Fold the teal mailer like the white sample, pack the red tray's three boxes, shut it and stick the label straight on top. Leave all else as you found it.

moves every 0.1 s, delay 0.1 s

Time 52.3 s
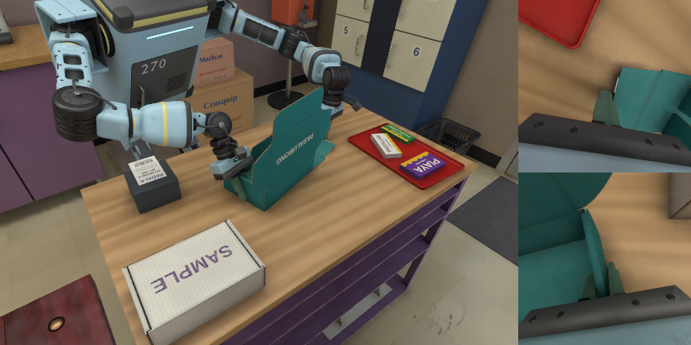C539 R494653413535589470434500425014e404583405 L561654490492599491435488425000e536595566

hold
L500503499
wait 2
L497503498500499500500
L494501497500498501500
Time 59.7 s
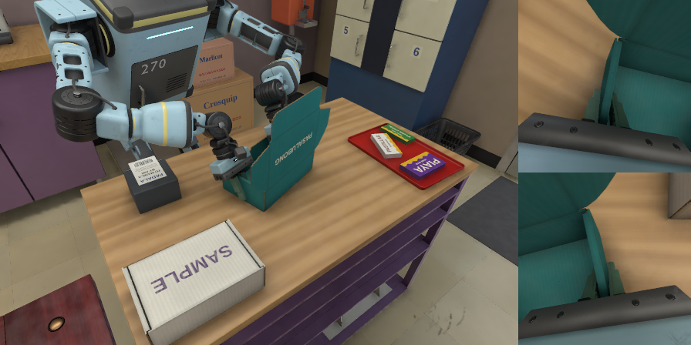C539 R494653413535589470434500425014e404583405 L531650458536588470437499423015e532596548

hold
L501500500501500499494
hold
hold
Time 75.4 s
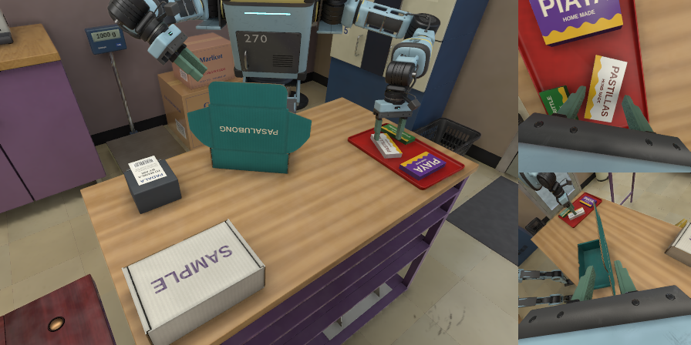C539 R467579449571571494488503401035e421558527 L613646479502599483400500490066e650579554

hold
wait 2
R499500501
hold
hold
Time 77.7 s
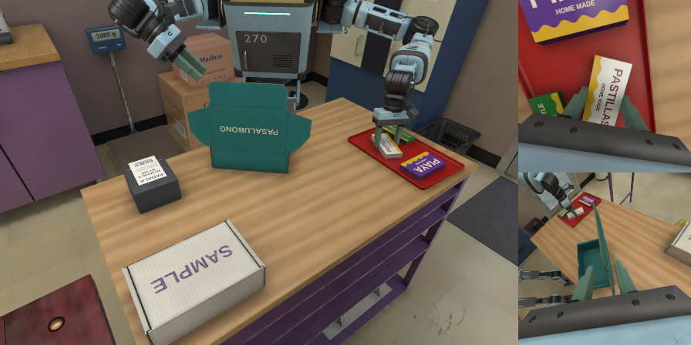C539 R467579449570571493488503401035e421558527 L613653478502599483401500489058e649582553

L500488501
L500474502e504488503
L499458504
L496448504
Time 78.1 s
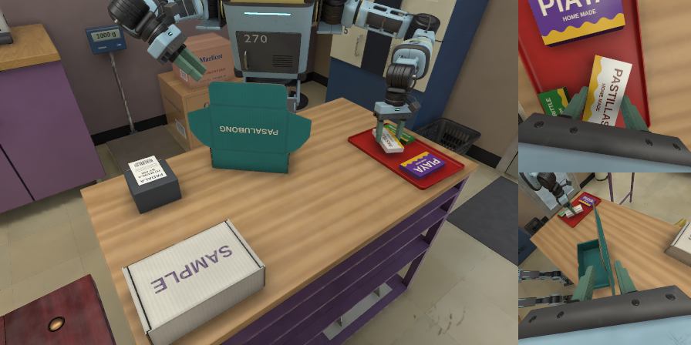C539 R467579449570571493488503401035e421558527 L613646479502599483401500489057e650579553

L482450503500501500500
L466461501500503500500
L452479498500505500500
L444493495500505500500e479506467
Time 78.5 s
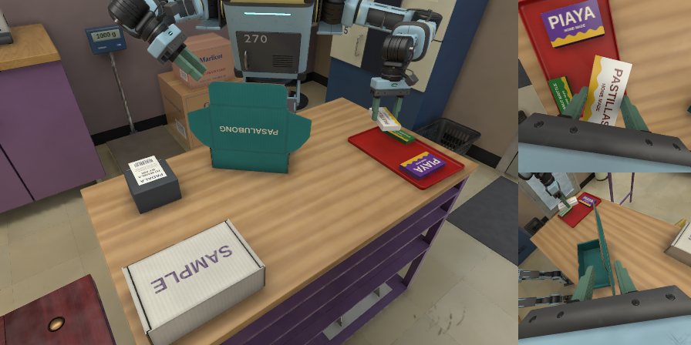C539 R467579449570571493488503401035e421558527 L603627480501598482400500492057e650575552

L441500494500505500500e474507464
L441501495500505500500e471507464
L442502495500505500500
L442502495500504500500
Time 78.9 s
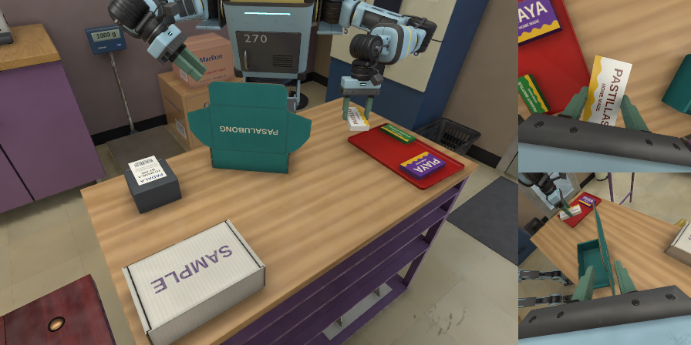C539 R467579449570571493488503401035e421558527 L578627477500598482400500500057e639578537

L441501495500504500500
L441501494500503500500
L442500494500503501500
L442501495e454501475
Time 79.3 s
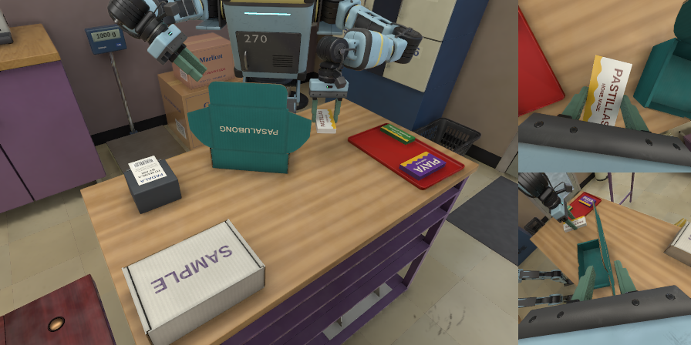C539 R467579449570571493488503401035e421558527 L553627474499599483400500505057e622582522

L442501495500502500500
L441500495500502500500
L442501495500502500500
L442500494499502500500
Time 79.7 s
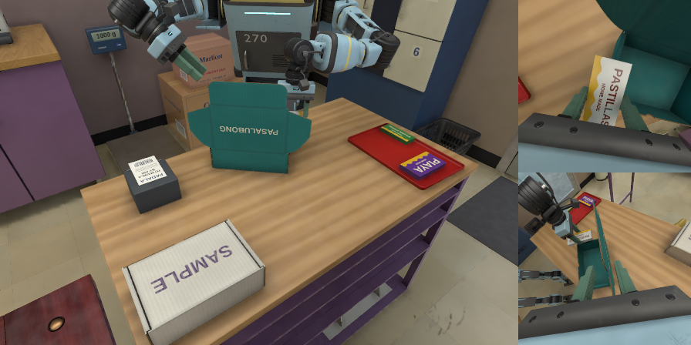C539 R467579449570571493488503401035e421558527 L528628472499599483400500508057e601583512

L442500494499503500500e446496491
L442501495e445494495
L444503495499502501500e445496499
L449505495e448497503
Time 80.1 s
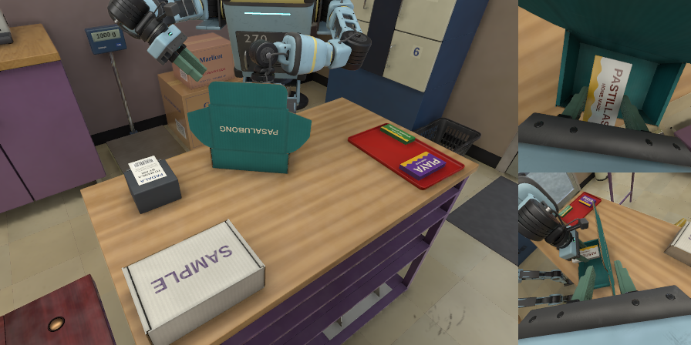C539 R467579449570571493488503401035e421558527 L503628469499599483401500511057e577582508

L463507496
L477506497500501500500
L490504498
hold
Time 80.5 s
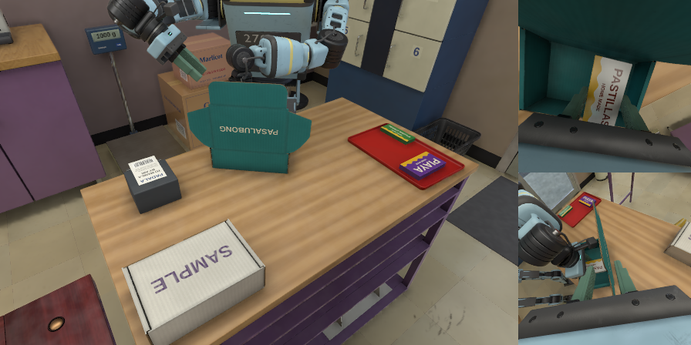C539 R467579449570571493488503401035e421558527 L488631467498599483401500512057e559581510

hold
hold
hold
L500511498
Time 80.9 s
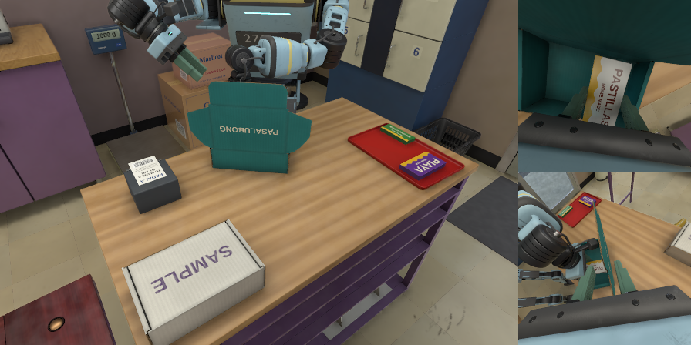C539 R467579449570571493488503401035e421558527 L488631467498599483401500513057e558581510

L501523496
L501536497
L500542499
L500538501
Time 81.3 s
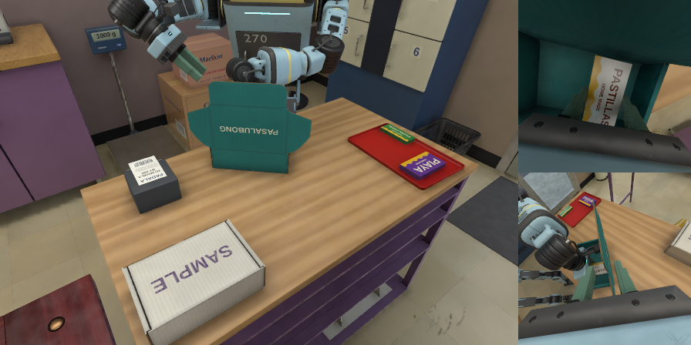C539 R467579449570571493488503401035e421558527 L488643466498599483401500512057e558586511

L500526501
L499515500
L500508500500500500511
L500503500
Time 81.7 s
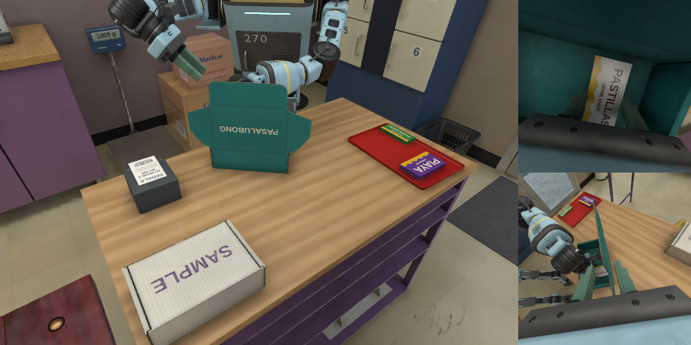C539 R467579449570571493488503401035e421558527 L488653466498599483401500512057e556592513

hold
hold
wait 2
L500498500
L501487502e505491496
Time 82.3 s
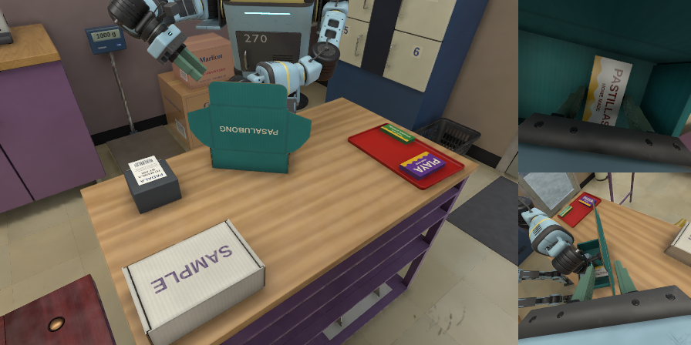C539 R467579449570571493488503401035e421558527 L488653466498599483401500512068e556592513

L501473503
L501457505
L504447508500499500497
L518449510500498500500
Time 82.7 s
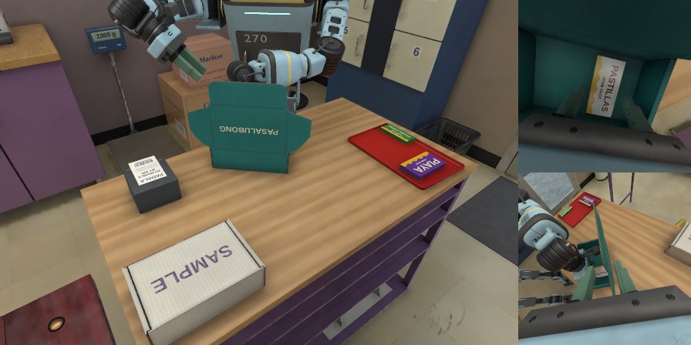C539 R467579449570571493488503401035e421558527 L489639468498598483401500512067e558587511

L534460511500497500497e539484491
L549478511501495500500e551493494
L557493512501494500497e557501499
L561502512501494500500e561507505
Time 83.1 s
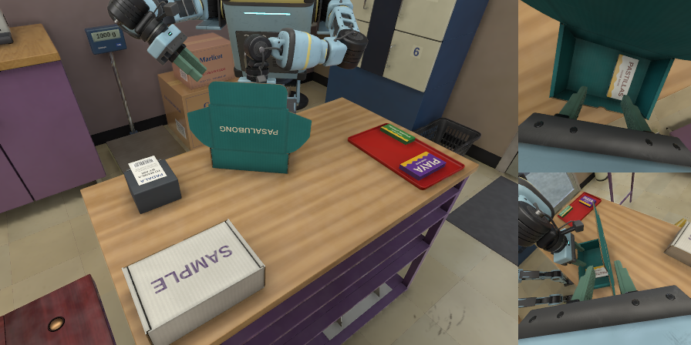C539 R467579449570571493488503401035e421558527 L505625473499598482400500507059e574581508

L562503512501494500497e559505509
L562503512501493500500
L561502511501493500500
L561503512501494499500
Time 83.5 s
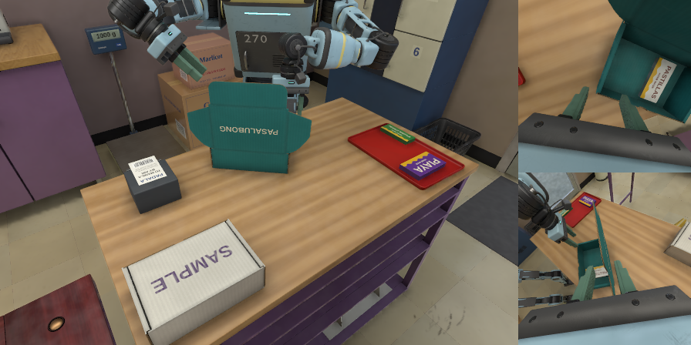C539 R467579449570571493488503401035e421558527 L531625478500598482400499497056e600583512

L561503512500494499500
L561502511500493500500e551495529
L561502511501493500500e550492533
L561502512501492500500e546491536
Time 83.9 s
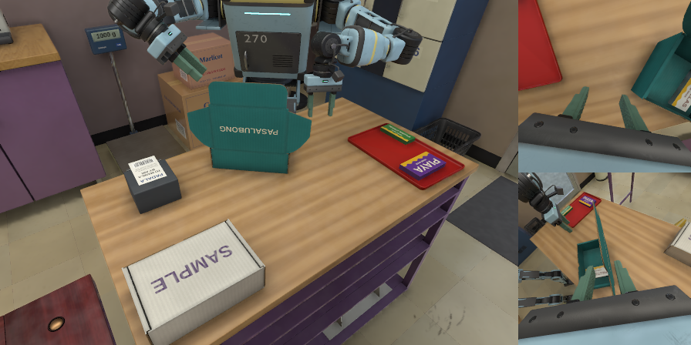C539 R467579449570571493488503401035e421558527 L557626483502598482401500487056e623583523

L560502513500491500500
L560501513500490500500
L560501513501489499500
L561501513501489499500
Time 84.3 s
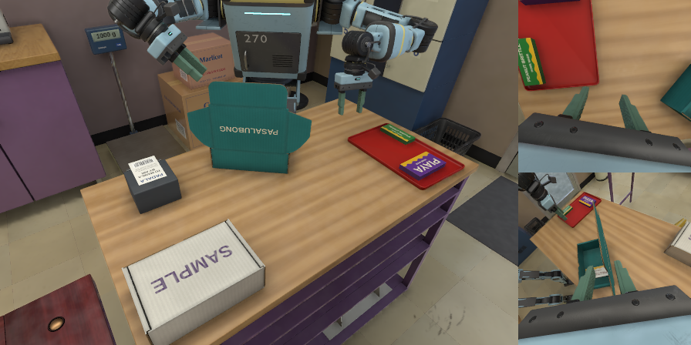C539 R467579449570571493488503401035e421558527 L583627489504598483403500474056e642579540

L560501513500489500500
L560501513500489500500
L560502513500489500500
L559507512500489500500
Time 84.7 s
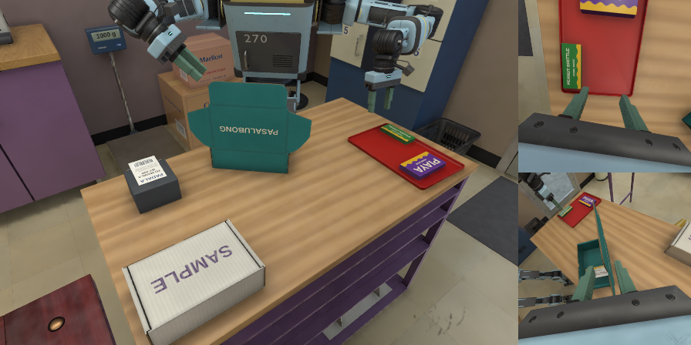C539 R467579449570571493488503401035e421558527 L609627495507598484409500458056e654573560

L554515510500490500500
L538532504500493499500
L520544498500496499500
L506539496
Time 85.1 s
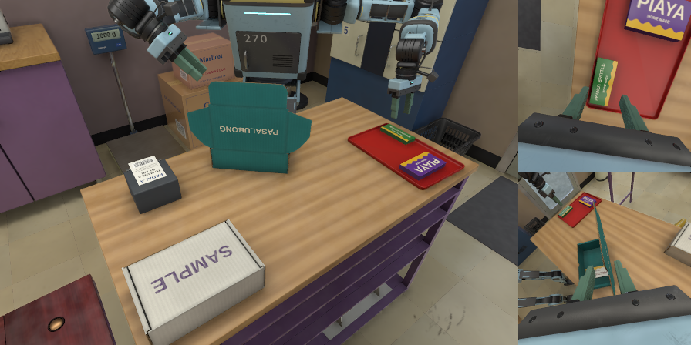C539 R467579449570571493488503401035e421558527 L629637499509598485415500447056e658567574

L501526497
L500512499
L499503499
hold
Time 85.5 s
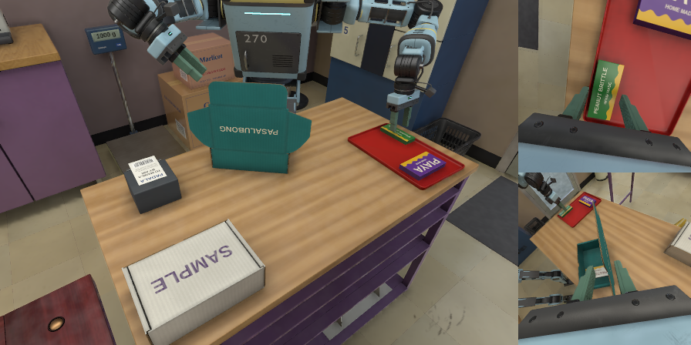C539 R467579449570571493488503401035e421558527 L629647498510598485415500447056e657570572

hold
L499504499
L499508498
L500509498
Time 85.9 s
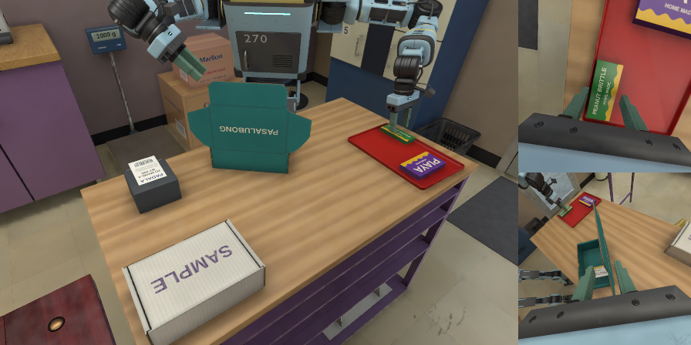C539 R467579449570571493488503401035e421558527 L629648497510598485415500447056e657571571

L500507499
L500506500
L500506500
L500504500
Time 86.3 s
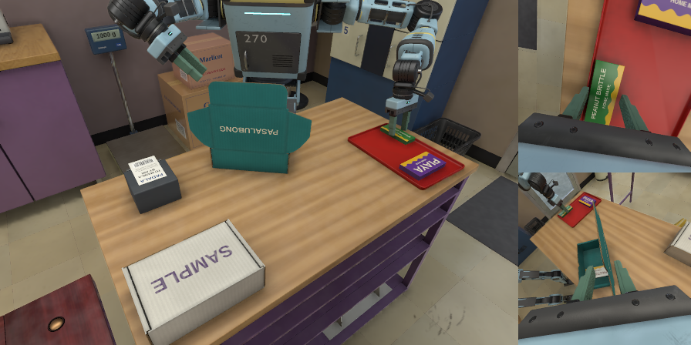C539 R467579449570571493488503401035e421558527 L629651497510598485415500447056e657572570

hold
hold
L499500500
L498499499
L494499497
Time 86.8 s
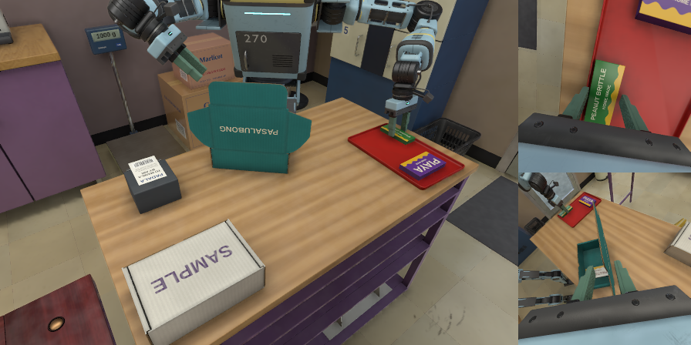C539 R467579449570571493488503401035e421558527 L629651497510598485415500447056e657572570

L491499494
L490499494
L493500495
L496502497
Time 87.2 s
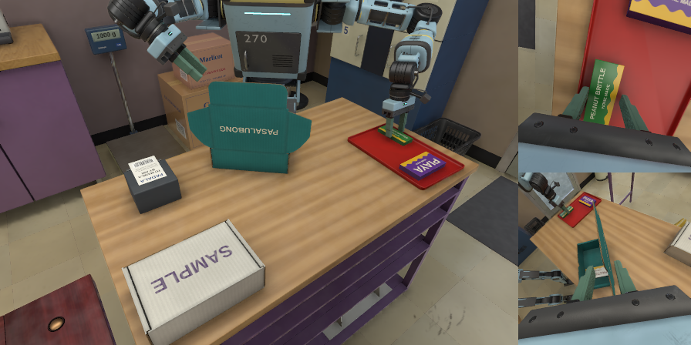C539 R467579449570571493488503401035e421558527 L626651495510598485415500447056e656574567

L500504499
L501504501
hold
hold
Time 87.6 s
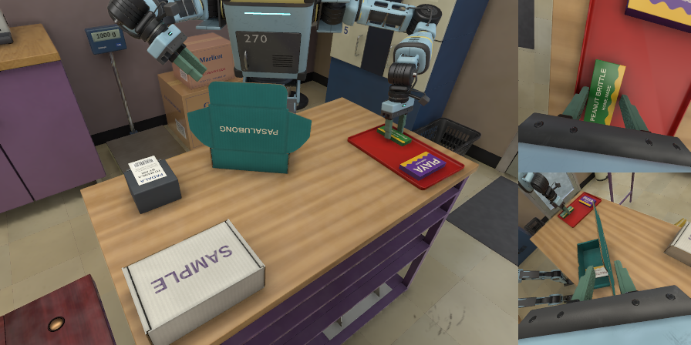C539 R467579449570571493488503401035e421558527 L625652494510598485415500447056e655575566

hold
L500501500
L500502500500500500497
hold
L500500500500500500497
hold
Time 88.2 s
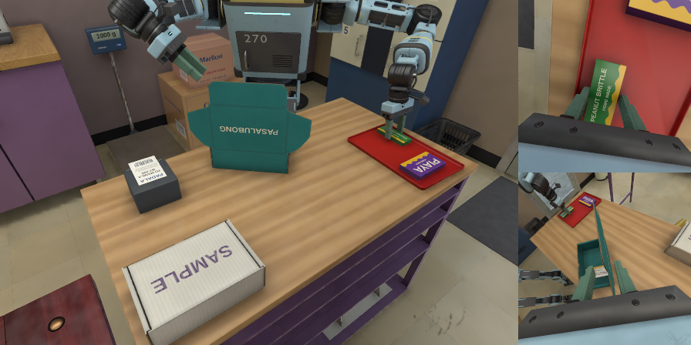C539 R467579449570571493488503401035e421558527 L625653494510598485415500447053e655575566

L500500500500500500497
hold
L500498500500500500497
L500488501
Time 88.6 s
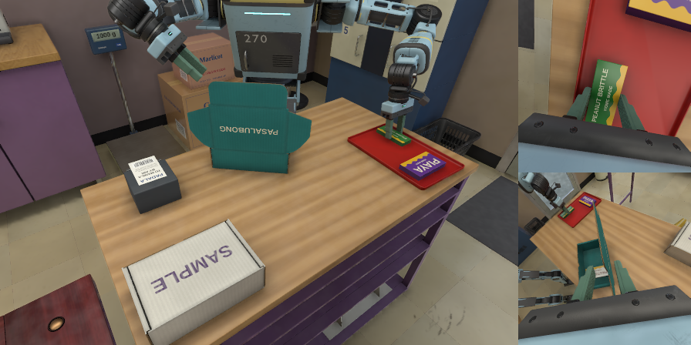C539 R467579449570571493488503401035e421558527 L625653494510598485415500447048e655575566

L501475502
L500459503
L496449504
L484450502500503500500
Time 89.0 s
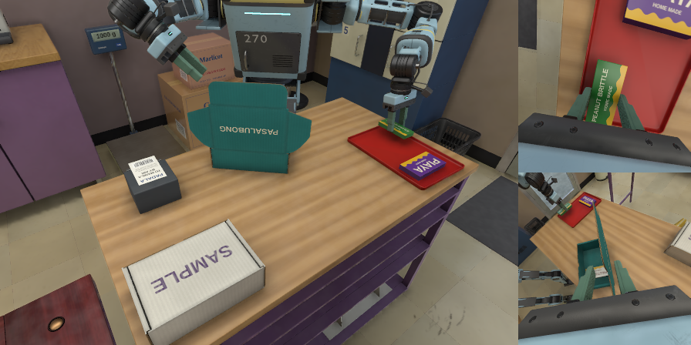C539 R467579449570571493488503401035e421558527 L625643495510598485415500447048e656572569

L469460498500507500500
L455478494501510500500e491507472
L446493491501511500500e486509462
L443499489500511500500e482513459
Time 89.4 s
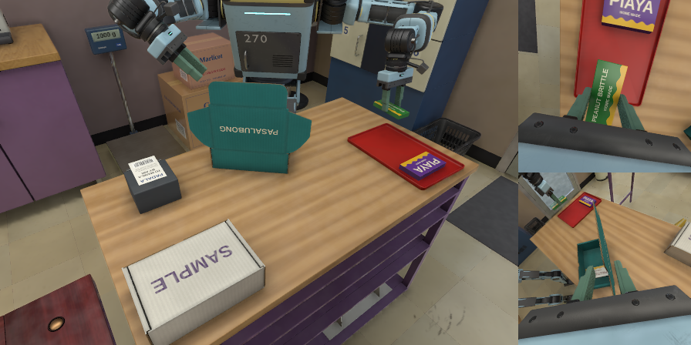C539 R467579449570571493488503401035e421558527 L613626495508598485411500454048e655571564

L443501490500512500500e479515459
L443502491500512501500e475514459
L443502490500512501500e471513459
L443501488500511500500e467512459
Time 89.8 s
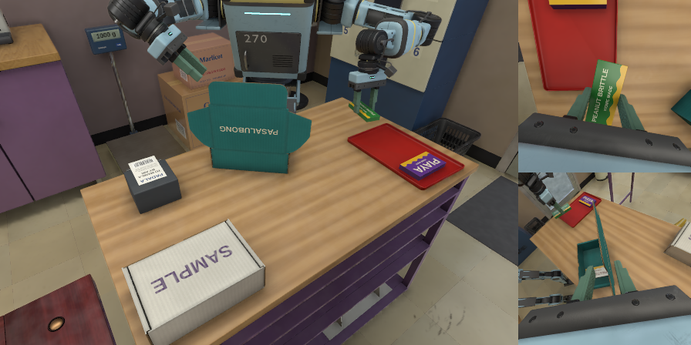C539 R467579449570571493488503401035e421559527 L589626490505599484404500471048e646577546

L444501488500511500500e463510460
R500501500 L445501486500510500500e461509463
L445501483499509501500e457507465
L445501482499508501500
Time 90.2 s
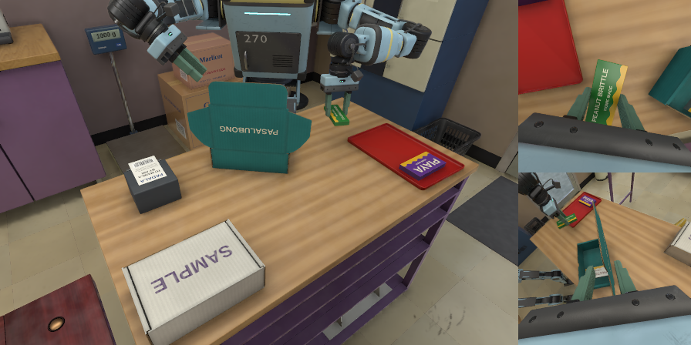C539 R467579449570571493488503401035e421559527 L565627484503599483401500486048e631581529

L446501482500508500500
L446500481500507500500
L446501481500507500500
L446501481499508500500e450497481
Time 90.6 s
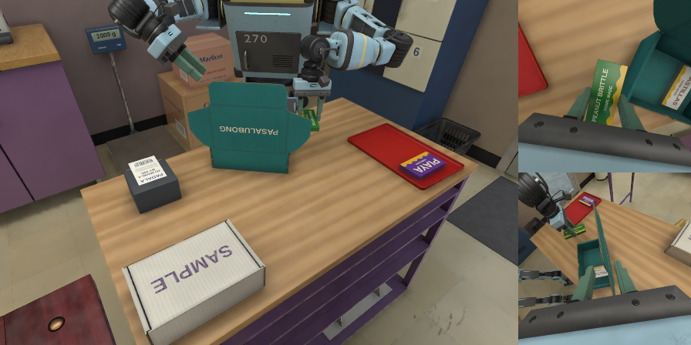C539 R467579449570571493488503401035e421558527 L541627476501599483400500498048e610584516

L447501481499508500500e449495485
L448503482499507501500e449497489
L452506484499505501500
L464508489500503500500
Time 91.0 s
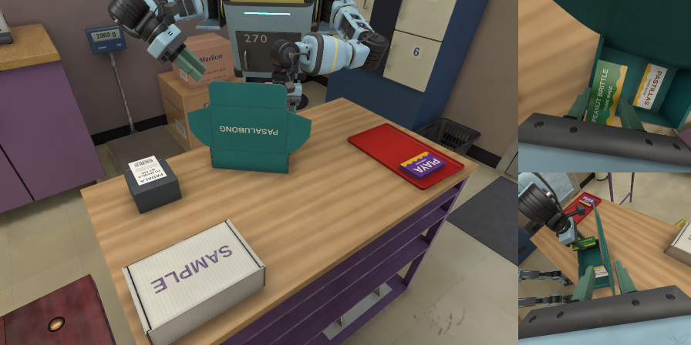C539 R467579449570571493488503401035e421558527 L518628468499599483400500509048e588582509

L478506494
L490504498499501501500
hold
L501500500
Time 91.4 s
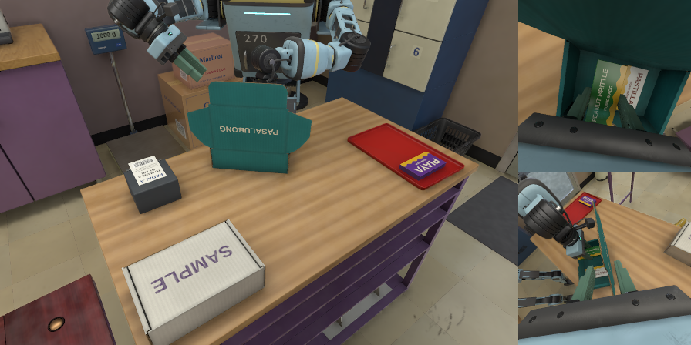C539 R467579449570571493488503401035e421558527 L507631465498599483401500512048e577583508

hold
L500501499
L500510498
L500522498
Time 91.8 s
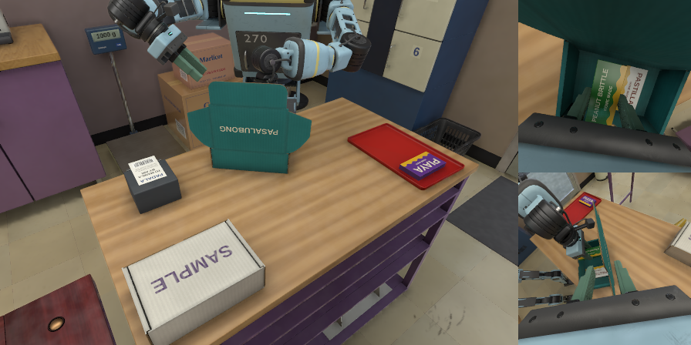C539 R467579449570571493488503401035e421558527 L507631465498598483401500513048e577583508

L501536499
L501543500
L500538500e497515504
L499526500
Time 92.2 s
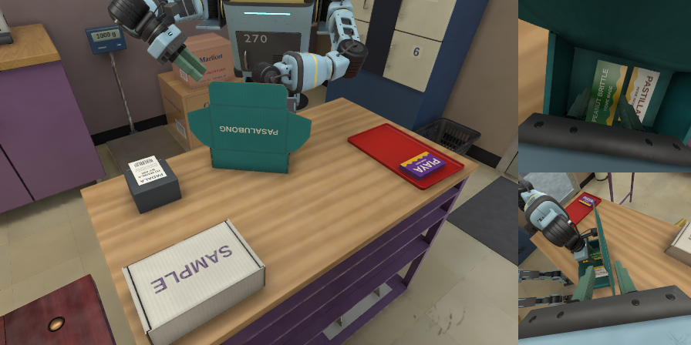C539 R467579449570571493488503401035e421558527 L507645464498598483401500512048e576590510

L500514500
L500508501500500500511
L500504500
L500501500
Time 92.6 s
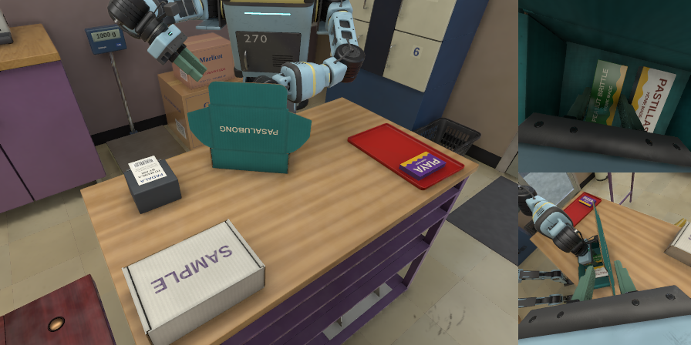C539 R467579449570571493488503401035e421558527 L507653464498598483401500512053e575593511

hold
hold
hold
L500498500
L500487501
